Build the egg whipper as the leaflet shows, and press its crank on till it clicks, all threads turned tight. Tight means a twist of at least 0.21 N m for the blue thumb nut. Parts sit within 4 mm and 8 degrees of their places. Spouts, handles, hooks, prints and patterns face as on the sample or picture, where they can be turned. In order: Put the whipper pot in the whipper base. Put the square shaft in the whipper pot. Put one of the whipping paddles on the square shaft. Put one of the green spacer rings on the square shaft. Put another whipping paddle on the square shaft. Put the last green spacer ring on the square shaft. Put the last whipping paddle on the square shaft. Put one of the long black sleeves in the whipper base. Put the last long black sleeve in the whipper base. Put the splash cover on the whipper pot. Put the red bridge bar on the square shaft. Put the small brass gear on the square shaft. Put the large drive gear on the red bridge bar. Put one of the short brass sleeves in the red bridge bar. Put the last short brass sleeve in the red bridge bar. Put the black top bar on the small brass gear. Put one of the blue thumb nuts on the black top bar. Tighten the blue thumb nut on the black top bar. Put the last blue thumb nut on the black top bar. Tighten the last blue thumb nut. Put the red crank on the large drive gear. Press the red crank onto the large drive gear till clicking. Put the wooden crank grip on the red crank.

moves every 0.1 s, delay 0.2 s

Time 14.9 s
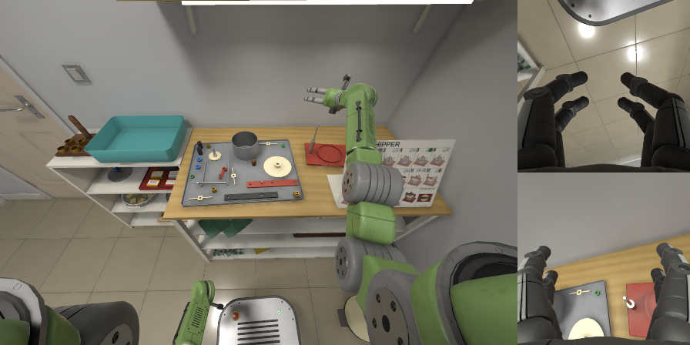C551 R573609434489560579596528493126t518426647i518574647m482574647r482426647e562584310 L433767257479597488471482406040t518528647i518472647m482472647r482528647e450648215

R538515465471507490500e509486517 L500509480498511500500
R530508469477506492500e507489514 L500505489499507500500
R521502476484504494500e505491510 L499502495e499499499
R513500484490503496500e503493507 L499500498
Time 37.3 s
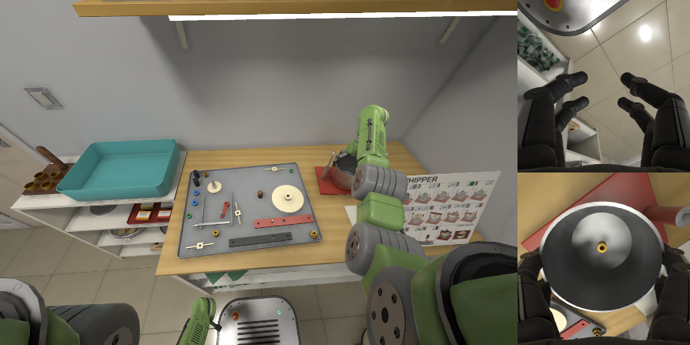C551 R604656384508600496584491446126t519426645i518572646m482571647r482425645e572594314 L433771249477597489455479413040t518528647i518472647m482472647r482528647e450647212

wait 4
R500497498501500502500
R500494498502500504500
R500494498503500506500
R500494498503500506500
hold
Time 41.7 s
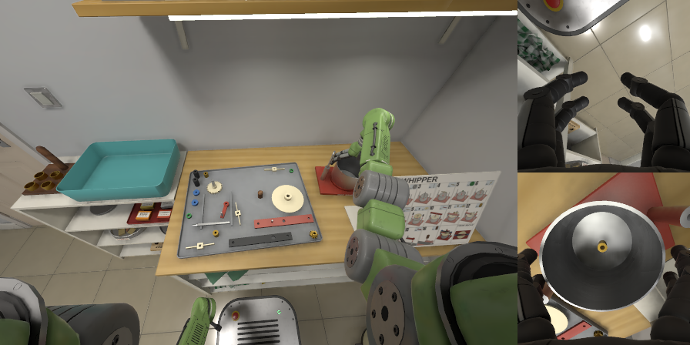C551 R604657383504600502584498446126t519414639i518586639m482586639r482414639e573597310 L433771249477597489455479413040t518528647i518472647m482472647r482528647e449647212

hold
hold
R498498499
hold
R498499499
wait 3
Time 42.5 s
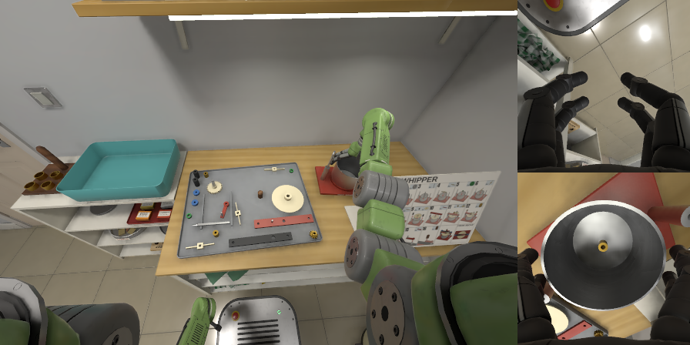C551 R604657383504600502584498446126t519414639i518586639m482586639r482414639e573597310 L433771249477597489455479413040t518528647i518472647m482472647r482528647e449647212

R499489499
R499482499e500494501
R499487499e500497501
R499498498e500500501
R499496499e500498501
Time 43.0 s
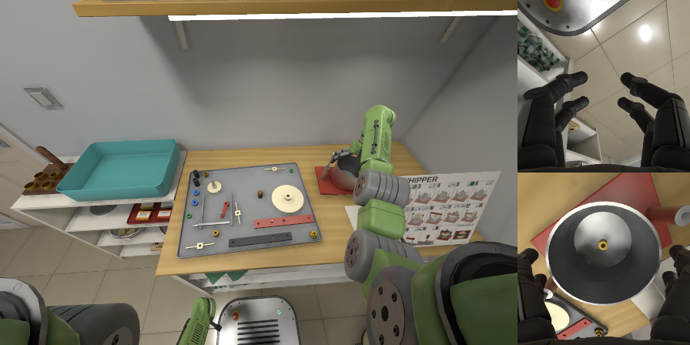C551 R604653383504600502584498446126t519414639i518586639m482586639r482414639e573596310 L433771249477597489455479413040t518528647i518472647m482472647r482528647e449647212

R499488499e500495502
R500483500
R499484499
R499489498
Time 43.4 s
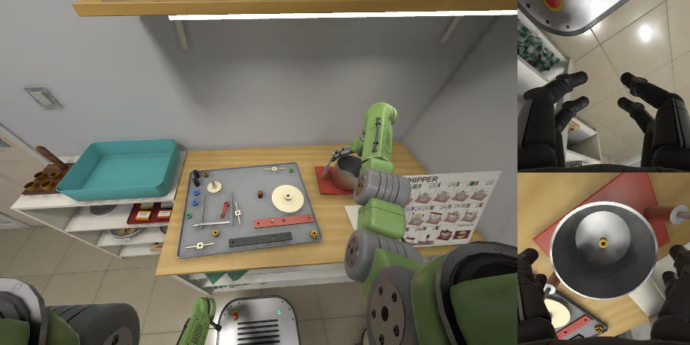C551 R604650383504600502584498446126t519414639i518586639m482586639r482414639e573594310 L433771249477597489455479413040t518528647i518472647m482472647r482528647e449647212

hold
hold
hold
hold
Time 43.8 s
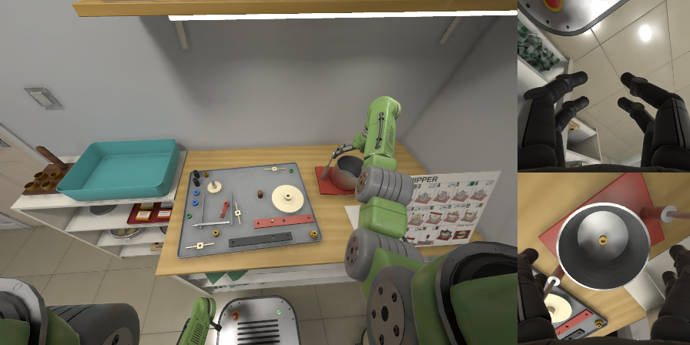C551 R604647383504600502584498446126t519414639i518586639m482586639r482414639e573593311 L433771249477597489455479413040t518528647i518472647m482472647r482528647e449647212

hold
Rt500501501i500498501m500498501r500502501
Rt500505504i500495504m500494504r500506504
Rt500509506i500491506m500490506r500510506
Rt500510506i500490506m500490506r500510506
Rm500492504r500508504
Rt500504502
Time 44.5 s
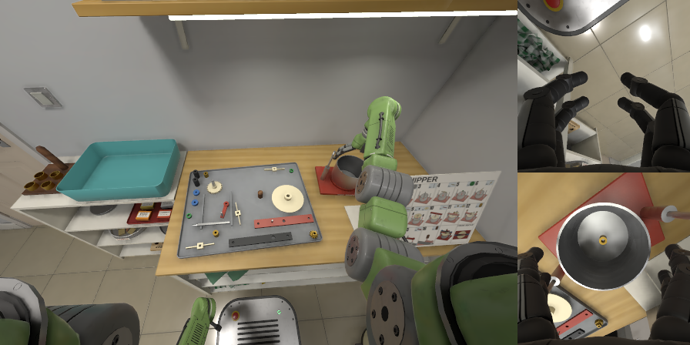C551 R604647383504600502584498446126t519422645i518579644m482578644r482422644e573593311 L433771249477597489455479413040t518528647i518472647m482472647r482528647e449647212

Ri500498501m500498501r500502501
hold
R499497499500499500500t500503500i500496501m500496501r500504501
R499487499501497500500t500508500i500491500m500490500r500510500
R500474499502494500500t500511500i500488500m500488500r500513500
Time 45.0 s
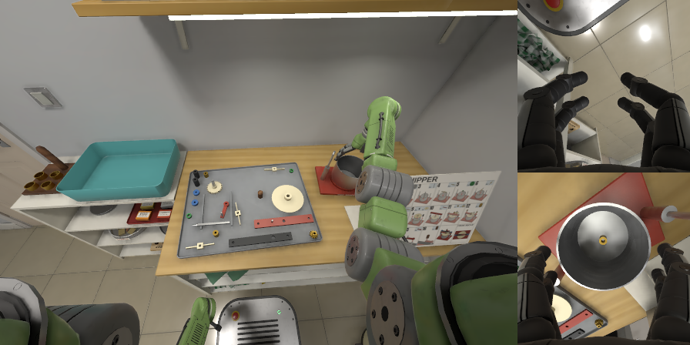C551 R604647383504600502584498446126t519426647i518574646m482574646r482426646e573593311 L433771249477597489455479413040t518528647i518472647m482472647r482528647e449647212

R500457498503487498500t500510500i500489500m500489500r500511500
R497445496505479497500t500508500i500489500m500489500r500511500
R484445490506473497500t500506500i500489500m500488500r500512500
R470455484506468497500t500505500i500489500m500489500r500511500e485501480
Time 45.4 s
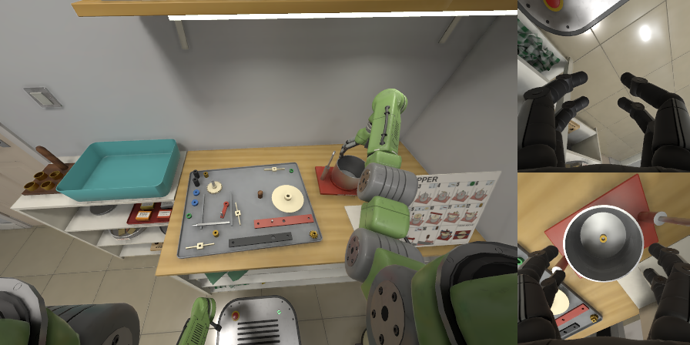C551 R604634383505600506591498458107t519439647i518561647m482561647r482440647e573587309 L433771249477597489455479413040t518528647i518472647m482472647r482528647e449647212

R458474479505464496500t500506500i500489500m500489500r500511500e478514475
R452491476505461495500t500507500i500489500m500488500r500512500e475519470
R452504477504460495500t500508500i500489500m500488500r500512500
R456509479503460495500t500509500i500489500m500488500r500512500
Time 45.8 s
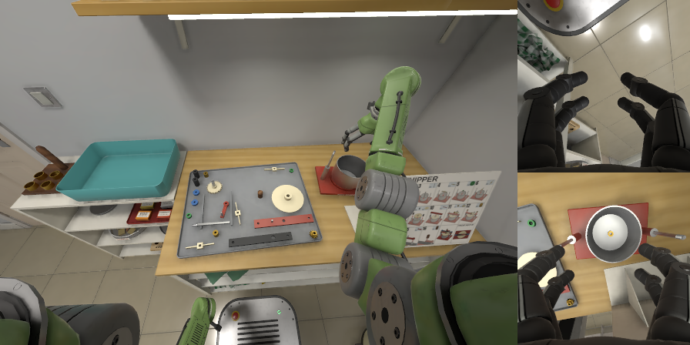C551 R591619377505598518600494504086t519446647i518548647m482547647r482453647e564591298 L433771249477597489455479413040t518528647i518472647m482472647r482528647e449647211

R461513482502459495500t500509500i500488500m500488500r500512500
R465513484502459495500t500509500i500488500m500488500r500512500
R468513486502460494500t500508500i500488500m500494500r500505500
R469512486502460494500t500511500i500494500m500495500r500505500
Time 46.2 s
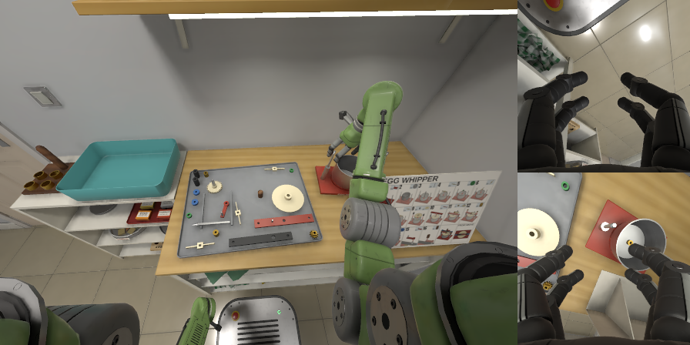C551 R574622370501597525581484557062t518457647i518535647m482533647r482467647e557601288 L434771249477597489455479413040t518528647i518472647m482472647r482528647e450647212

R470511487503460494500t500512500i500495500m500496500r500504500
R471510488503460494500t500506499i500498499m500498499r500502499
R472510489504460493500t500506498i500488497m500487497r500512497
R473510490504460493500t500503500i500499500m500499500r500501500
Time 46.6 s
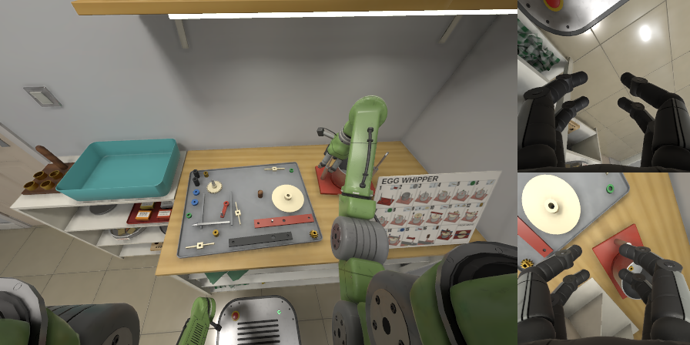C551 R561627364495596528535475590041t518470647i518526647m482527647r482474647e553609282 L433771249477597489455479413040t518528647i518472647m482472647r482528647e450647212

R474510491504460493500t500506499i500493499m500494499r500507499e493508487
R474509491505460493500t500515496i500483494m500483494r500517494
R474508491506460493500t500501501i500504501m500503501r500497501
R474509492506461493500r500492502
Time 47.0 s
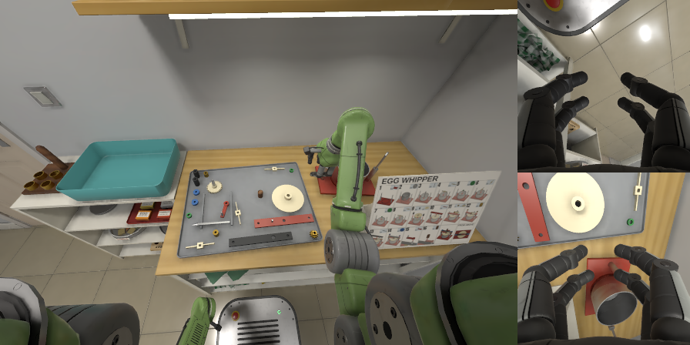C551 R550631361488595529477469592029t518475646i518520646m482521646r482480646e550614277 L433771249477597489455479413040t518528647i518472647m482472647r482528647e450647212

R475509493506461493500
R475509493507460492500t500497500i500506501m500506501
R474509493507461492500
R474509494507461493500
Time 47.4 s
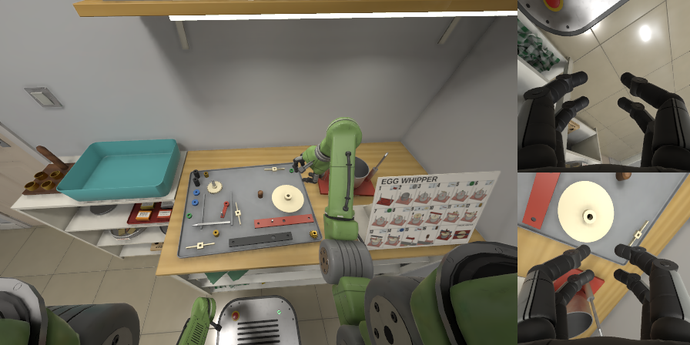C551 R539635358482594529429467561033t518475647i518524647m482523647r482476646e548620275 L434771249477597489455479413040t518528647i518472647m482472647r482528647e450647212

R473509494508461493500
R473509495509461493500
R472509495509461493500
R471509495509460494500
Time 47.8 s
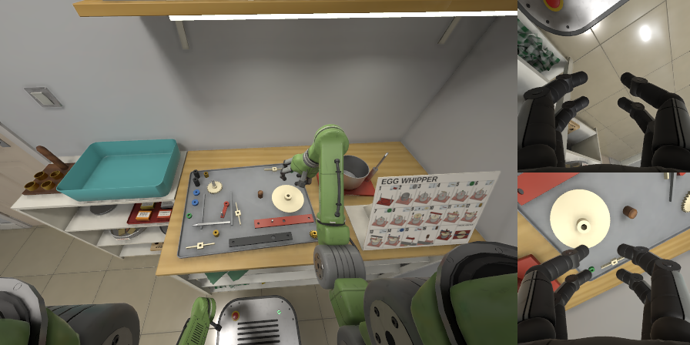C551 R528639355476593528404472509034t518475646i518525647m482525647r482475647e546625274 L434771249477597489455479413040t518528647i518472647m482472647r482528647e450647212

R469510495509461494500
R468511496510461494500
R466511497510461494500
R464512497510461494500
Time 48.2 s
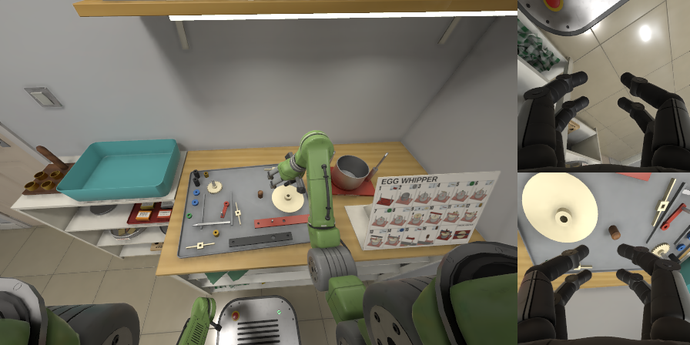C551 R515644354470592525413484453034t518475646i518525647m482525647r482475647e543630275 L434771249477597489455479413040t518528647i518472647m482472647r482528647e450647212

R461513497510461495500
R457514498510461495500
R451516499510461495500
R445517500509462495500
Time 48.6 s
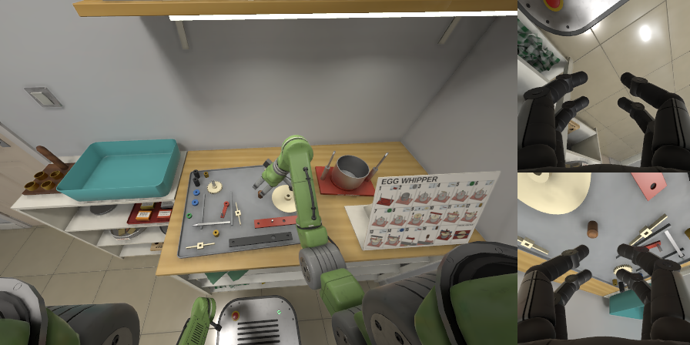C551 R499649353465592519452499413034t518475646i518525647m482525647r482475647e538633278 L434771249477597489455479413040t518528647i518472647m482472647r482528647e450647212

R441518501506466496500
R441518502505470496500
R446517502503476496500
R453515502502481497500
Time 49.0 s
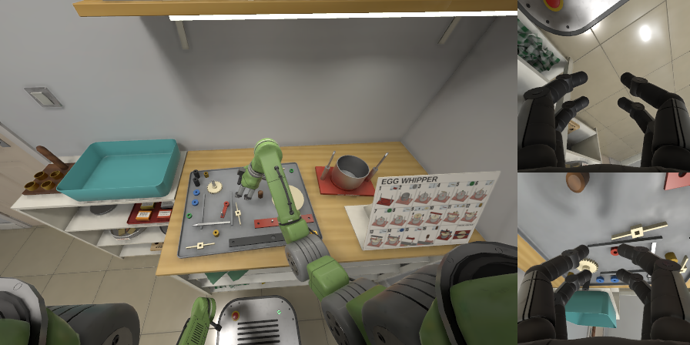C551 R476657353464593509502511401034t518475646i518525647m482525647r482475647e527631285 L434771249477597489455479413040t518528647i518472647m482472647r482528647e450647212

R465510501502487498500
R477506500502492499500
R489503500501496500500
hold
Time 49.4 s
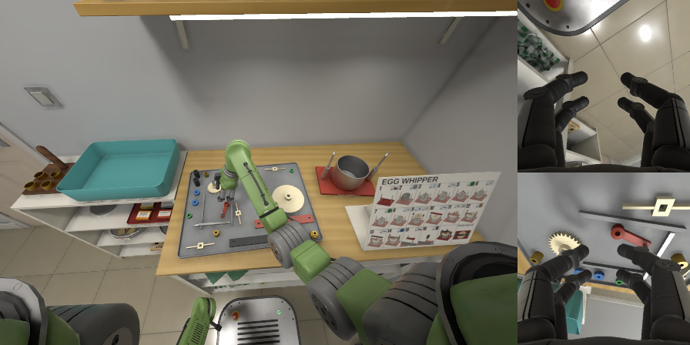C551 R458663353467594503528513405034t518475646i518525647m482525647r482475647e519627290 L434771249477597489455479413040t518528647i518472647m482472647r482528647e450647212

hold
hold
hold
hold
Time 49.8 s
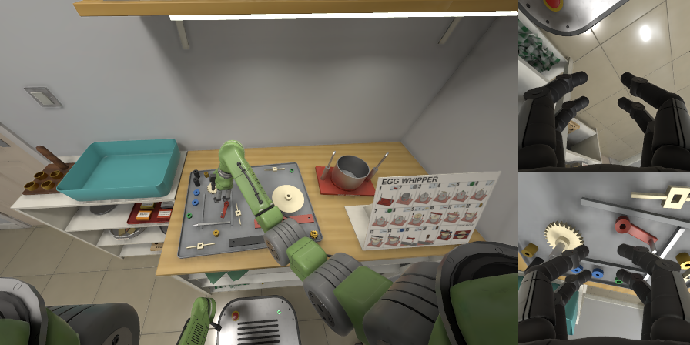C551 R456663354466594502530513405034t518475646i518525647m482525647r482475647e518627290 L434771249477597489455479413040t518528647i518472647m482472647r482528647e450647212

R502499499
R503500500
hold
hold
hold
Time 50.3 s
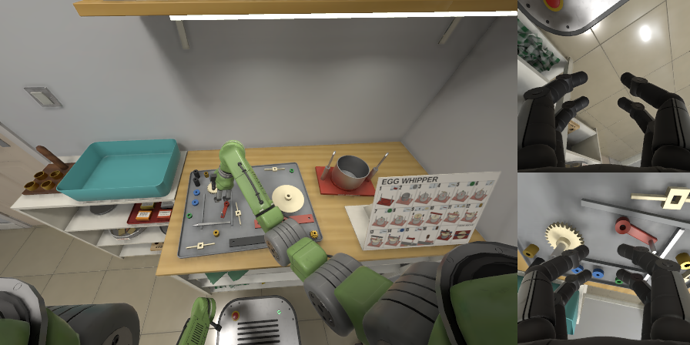C551 R457663354466594503530513405034t518475646i518525647m482525647r482475647e518627290 L434771249477597489455479413040t518528647i518472647m482472647r482528647e450647212

R501505499
R501511499
R501514499
R501513499
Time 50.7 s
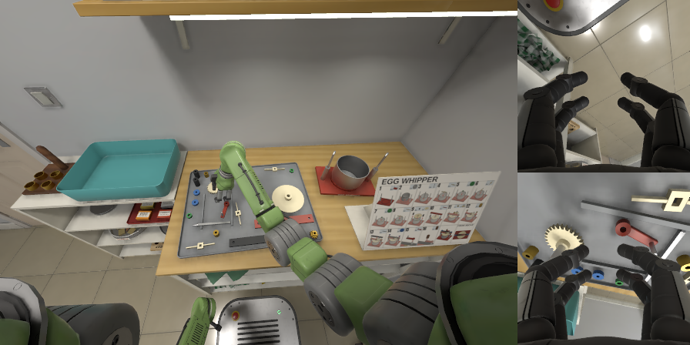C551 R457666354466594502530513405034t518475646i518525647m482525647r482475647e518628290 L434771249477597489455479413040t518528647i518472647m482472647r482528647e450647212

R501515499
R501515499
R501513499
R500509499
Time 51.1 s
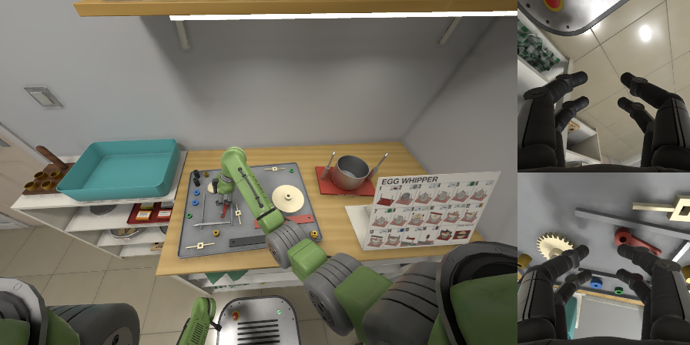C551 R457672354466594502530513405034t518475646i518525647m482525647r482475647e519629289 L434771249477597489455479413040t518528647i518472647m482472647r482528647e450647212

R496504501
R492502503
R488502505
R487502506
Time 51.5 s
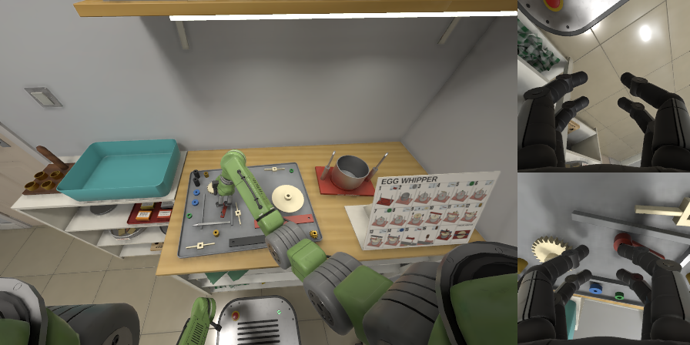C551 R455674355466594502530513405034t518475646i518525646m482525647r482475647e518629290 L433771250477597489455479413040t518528647i518472647m482472647r482528647e450647213

R486501506i500501501
R486501505
R488501504
R490500503
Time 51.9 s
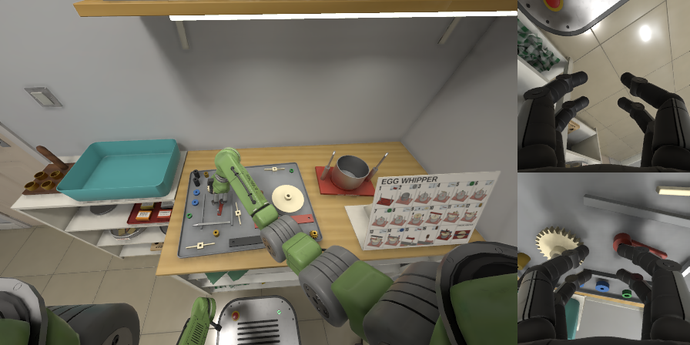C551 R450674358467594502530513405034t518475646i518525646m482525647r482475647e514625293 L434771249477597489455479413040t518528647i518472647m482472647r482528647e450647212

R495495502i500501502
R498490500
R500492500501501501500
R501498499i500499499
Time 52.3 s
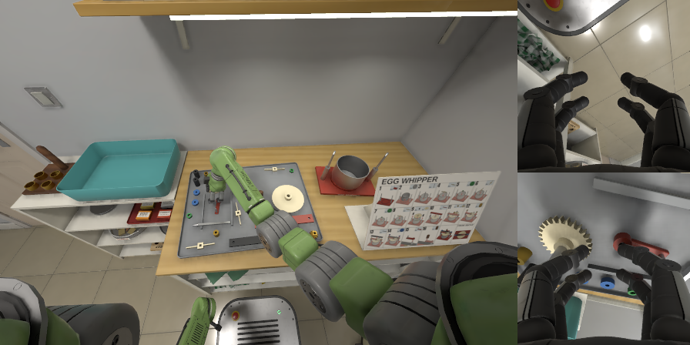C551 R447672359467594502530513405035t518475646i518526647m482525647r482475647e513623294 L434771249477597489455479413040t518528647i518472647m482472647r482528647e450647212

R502497499
R501490499
R501486499
R501487499
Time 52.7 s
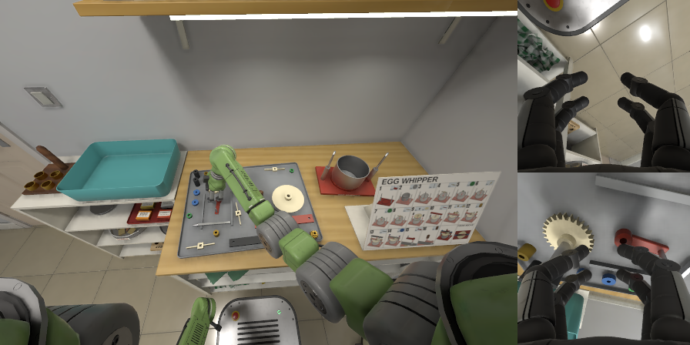C551 R447671359466594503529514405034t518475646i518525647m482525647r482475647e513623294 L434771249477597489455479413040t518528647i518472647m482472647r482528647e450647212

R501492499
hold
hold
hold
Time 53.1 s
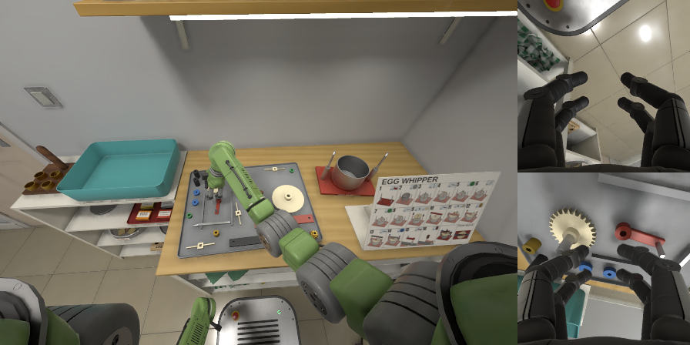C551 R447667359466594503529514405034t518475646i518525647m482525647r482475647e512622295 L434771249477597489455479413040t518528647i518472647m482472647r482528647e450647212

R503491497t500504500i500495500m500495500r500505500
R508482493500500501500
R521481483499501503500t500504500i500495500m500495500r500505500
R534486472498501505500t500504500i500495500m500495500r500505500
R542492464497501508500t500504500e534530471
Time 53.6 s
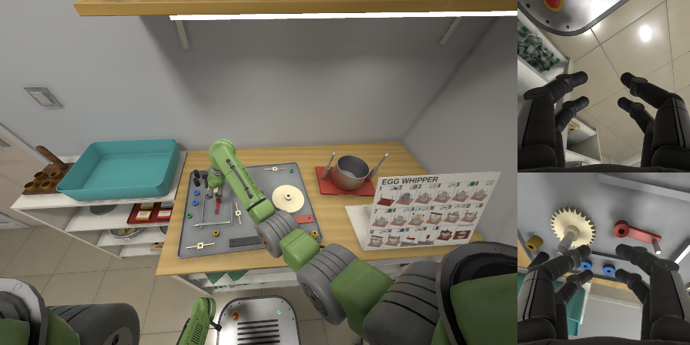C551 R449663357465594503529514405027t518478646i518521647m482521647r482479647e515624292 L434771249477597489455479413040t518528647i518472647m482472647r482528647e450647212

R543495464496502510500t500503499i500495498m500495498r500505498e536529469
R536499472494503512500t500513495i500480492m500480492r500520492e532522473
R522500483493503514500t500502500i500496499m500496499r500504499e525514482
R496502505492503516500t500510496i500485494m500485494r500515494e510504502
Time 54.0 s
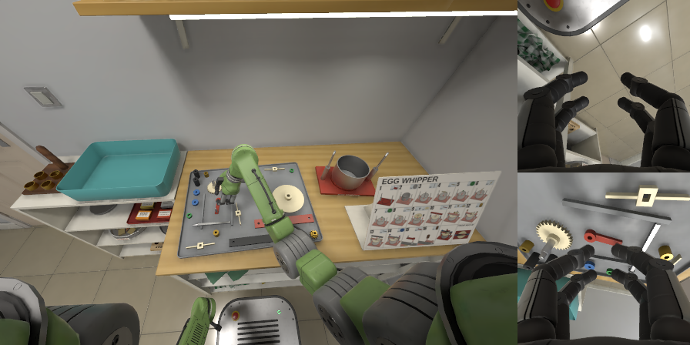C551 R465659344454589501524514404017t518482646i518516646m482516646r482484646e529635280 L434771249477597489455479413040t518528647i518472647m482472647r482528647e450647212

R476502521492503517500t500494503i500511504m500510504r500490504e499497517
R485501515492503516500e503501511 Le500501499
R506501496493503515500
R527499477494503514500
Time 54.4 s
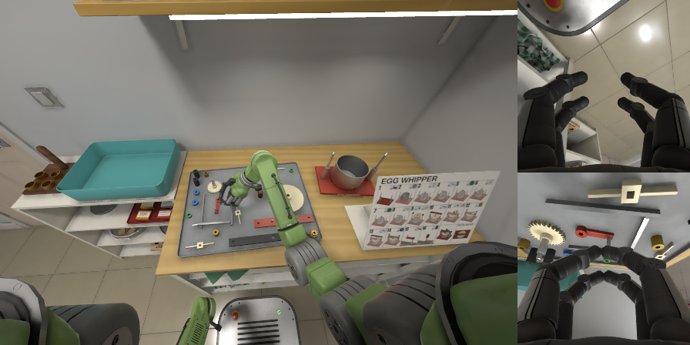C551 R462659346435576495517508402005t518488645i518508643m482509644r482491644e532636282 L434771249477597489455479413040t518528647i518472647m482472647r482528647e450647212

R539499466495502512500
R540499465496501508500
R535500470497500505500
R525500479498500503500
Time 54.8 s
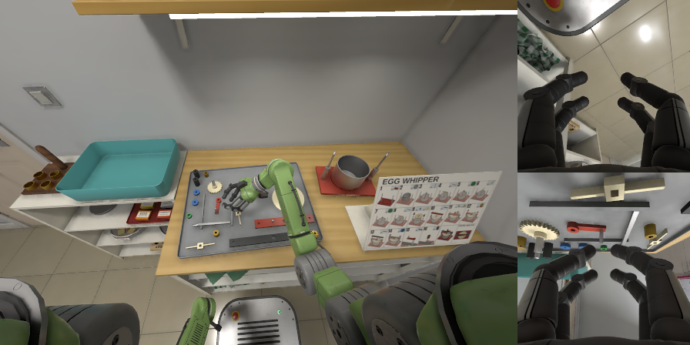C551 R473659337423563492512502401018t518483647i518517646m482516646r482483646e541643269 L434771249477597489455479413040t518528647i518472647m482472647r482528647e450647212

R516501486498500502500
R508501493499499501500
hold
hold
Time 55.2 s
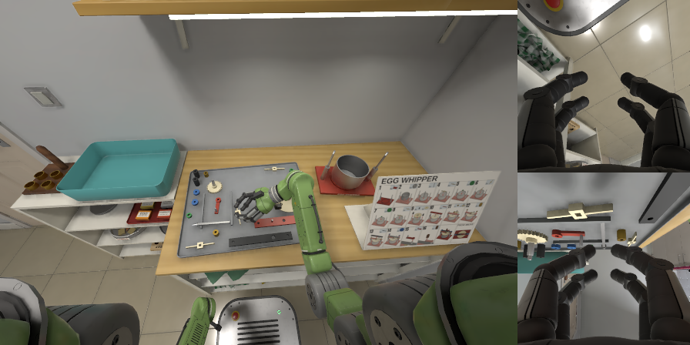C551 R482659329420559491512500401018t518483647i518517646m482517646r482483646e545644262 L434771249477597489455479413040t518528647i518472647m482472647r482528647e450647212

hold
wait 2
R499500499
hold
hold
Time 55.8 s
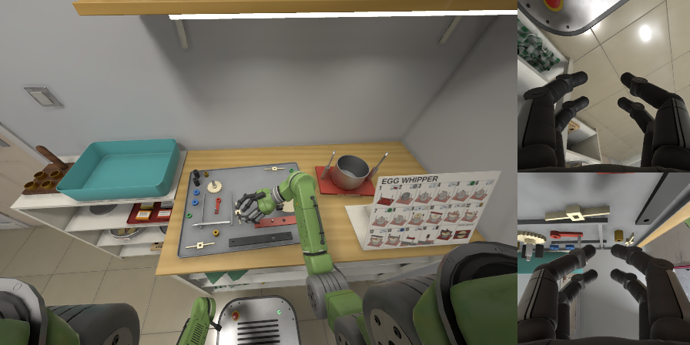C551 R483659329420559490513500401018t518483647i518517646m482517646r482483646e545644262 L434771249477597489455479413040t518528647i518472647m482472647r482528647e450647212

hold
B500504500
B500515500
B500530500
B501543499
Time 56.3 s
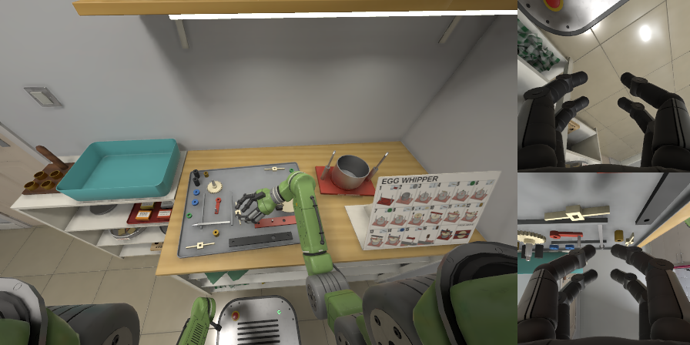C551 R482659329420559490513500401018t518483647i518517646m482517646r482483646e542644262 L433771249477597489455479413040t518528647i518472647m482472647r482528647e448647212

B501550499
B501549500
B500541500
B500527500
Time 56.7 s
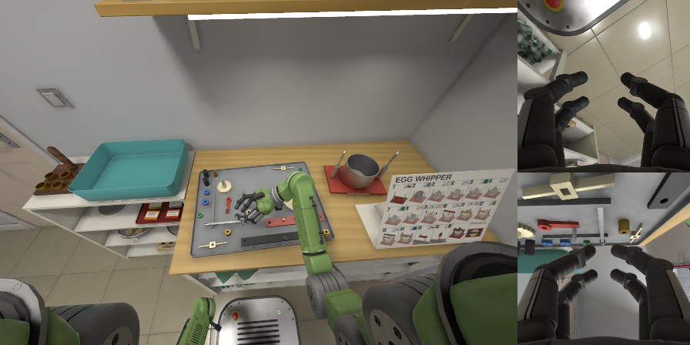C551 R482659329420559490513500401018t518483647i518517646m482517646r482483646e542644262 L433771249477597489455479413040t518528647i518472647m482472647r482528647e447647212

R508499499 B500511499
hold
hold
hold
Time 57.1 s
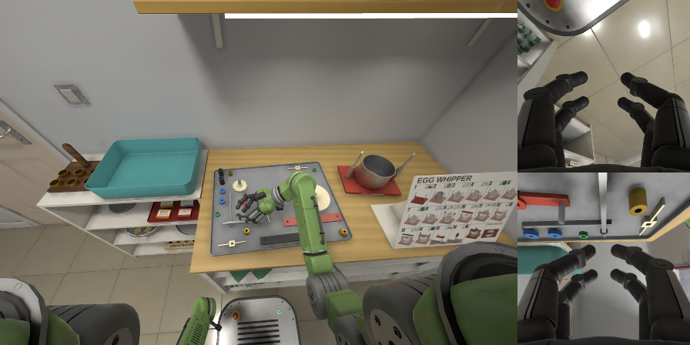C551 R484659329420559490513500401018t518483647i518517646m482517646r482483646e548644262 L436771250477597489455479413040t518528647i518472647m482472647r482528647e452647212

hold
hold
hold
hold
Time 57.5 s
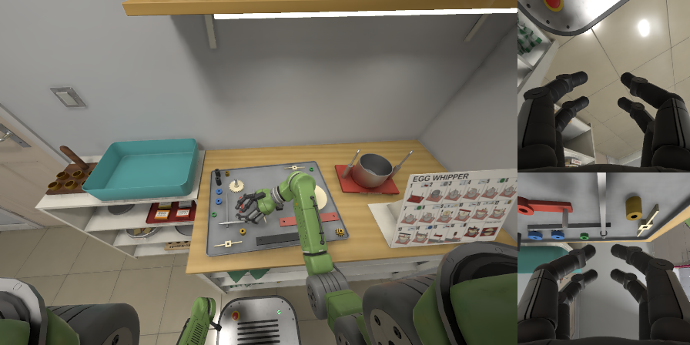C551 R482659329420559490513500401018t518483647i518517646m482517646r482483646e544644262 L433771249477597489455479413040t518528647i518472647m482472647r482528647e449647212

hold
R502501499t500499500m500501500r500499500
R504506499t500496500i500504500m500504500r500496500
R505512499
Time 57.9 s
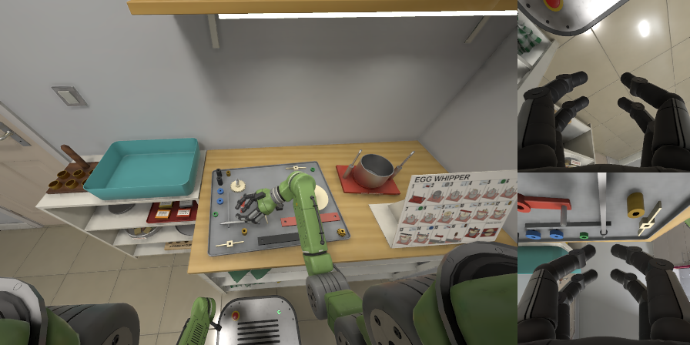C551 R482659329420559490513500401018t518483647i518517646m482517646r482483646e545644262 L434771249477597489455479413040t518528647i518472647m482472647r482528647e450647212

R503512499
R501511499m500502500
R501518500
R502527500
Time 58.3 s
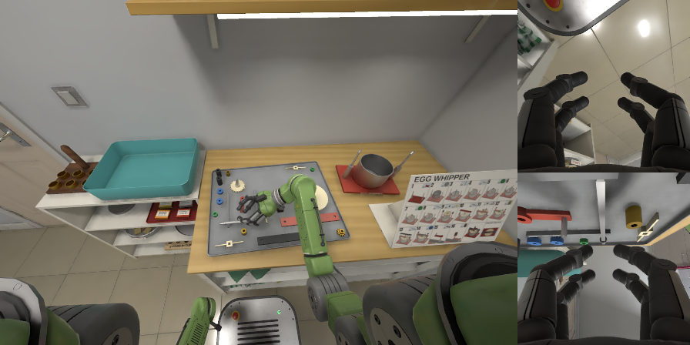C551 R484663329420559490513500401026t518479647i518521646m482520646r482480646e545645261 L434771249477597489455479413040t518528647i518472647m482472647r482528647e450647212

R501525499500500501500
R501518499
R501511499
R500508499
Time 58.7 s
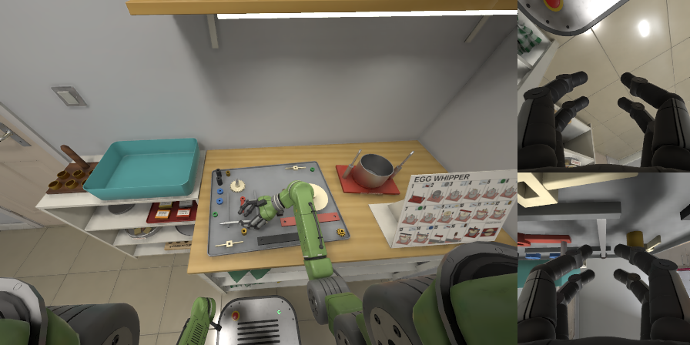C551 R484673328419558489513500401026t518479647i518521646m482521647r482479647e545646259 L434771249477597489455479413040t518528647i518472647m482472647r482528647e450647212

hold
R500502499
Ri500500501
hold
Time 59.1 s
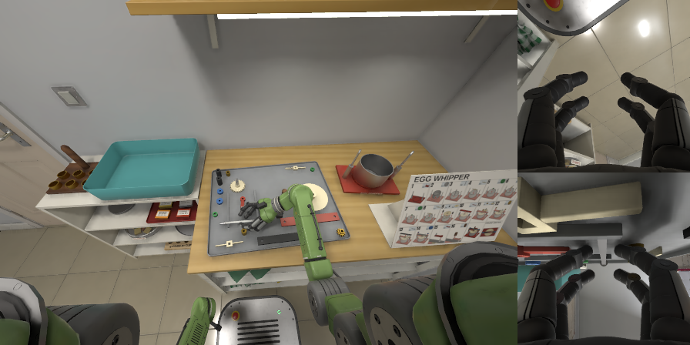C551 R484675329419558490513500401026t518479646i518521646m482521647r482479647e545647259 L434771250477597489455479413040t518528647i518472647m482472647r482528647e450647212

hold
R500500499
R500499499t500502500i500498500m500497500r500503500
Rt500505500i500495500m500495500r500505500
hold
Rt500505500i500495500m500495500r500505500
Rt500505500i500495500m500495500r500505500
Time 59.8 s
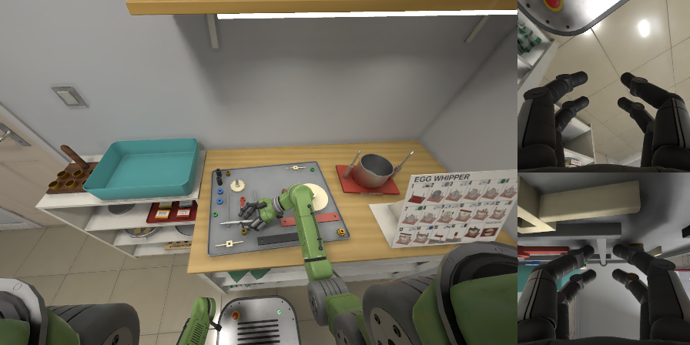C551 R484675328419558490513500401019t518483646i518517647m482517647r482483647e545647259 L434771249477597489455479413040t518528647i518472647m482472647r482528647e450647212

Rt500505500i500495500m500495500r500505500
Rt500505500i500495500m500495500r500505500
Rt500505500i500495500m500495500r500505500
Rt500505500i500495500m500495500r500505500
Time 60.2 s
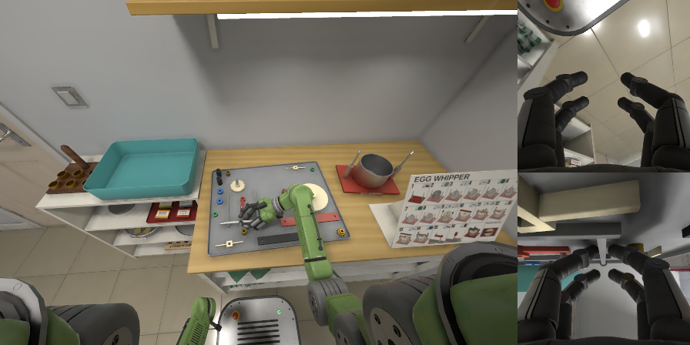C551 R484675329419558490513500401008t518489647i518512647m482512647r482488647e545647259 L434771249477597489455479413040t518528647i518472647m482472647r482528647e450647212

Rt500499500i500500499m500495500r500505500
Ri500500499m500495500r500505500
Rt500513494i500481491m500484492r500516492
Rt500525487i500466481m500470480r500530480
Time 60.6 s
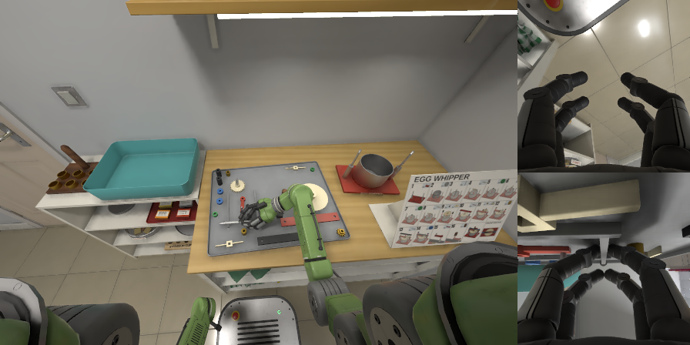C551 R484675329419558490513500401007t518489647i518512647m482507647r482493647e545647259 L434771249477597489455479413040t518528647i518472647m482472647r482528647e450647212

Rt500527485i500464478m500467477r500533477
Rt500519490i500473485m500477485r500524485
Rt500515492i500478489m500482489r500518489
R500498500
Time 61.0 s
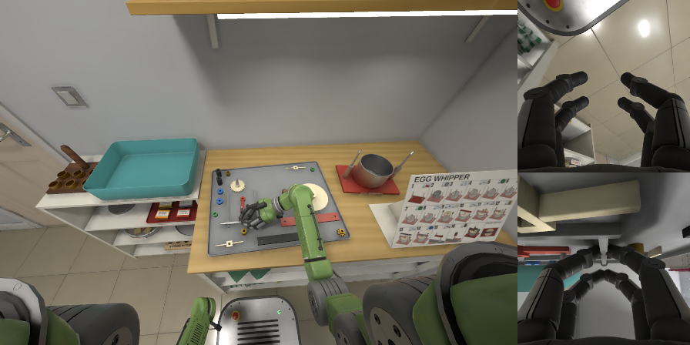C551 R484675328419558490513500401002t518492646i518509646m482505645r482495646e545647259 L434771249477597489455479413040t518528647i518472647m482472647r482528647e450647212

R500493500
R500486499
R500475499
R500471499
R500497499500500500500t500519490i500473485m500477486r500523486
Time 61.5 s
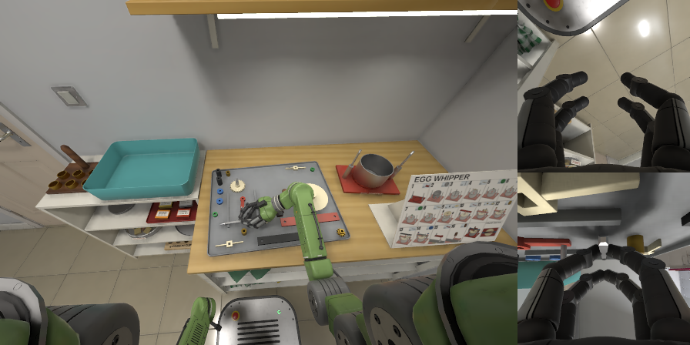C551 R484670329419558490512500401002t518491646i518509646m482505645r482495645e545646260 L434771249477597489455479413040t518528647i518472647m482472647r482528647e450647212

R500525499t500522488i500469482m500473483r500527483
R500512499t500525486i500465478m500469480r500531480
R501481500t500528483i500462474m500466476r500534475
R501471500t500530481i500459470m500463472r500537472
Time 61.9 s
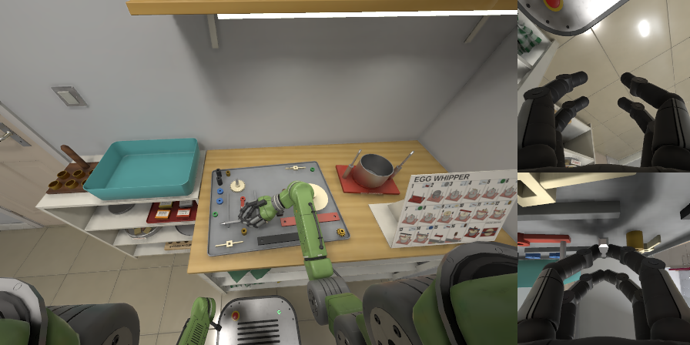C551 R484672328419558490513500401002t519492646i518509646m482505645r482495645e545646259 L434771249477597489455479413040t518528647i518472647m482472647r482528647e450647212

R500479499t500531479i500457467m500462469r500538469
R500489499m500462470
Ri500457468
hold
